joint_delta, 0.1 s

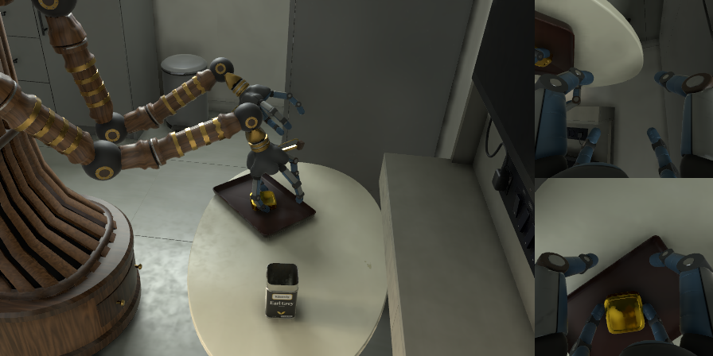R joints -44 34 20 75 -17 -86 148, 770 134 492, 37 7 -93, -53 -81 -27, 124, tips 0 -73 179, 73 0 179, -3 71 179, -71 3 179. L joints 12 8 11 113 32 -76 -80, 747 360 597, 79 -23 -57, -19 79 -58, 146, tips 0 83 179, 82 0 179, 0 -83 179, -83 0 179. Torso joints 44. Camera 871 -1165 1425, -9 82 -56, 99 13 3

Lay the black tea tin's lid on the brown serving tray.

R502504500493499503499498t500492500i508500500m490494499r506509499 L500500500500500500500501t500500500i501500500m500500500r499500500
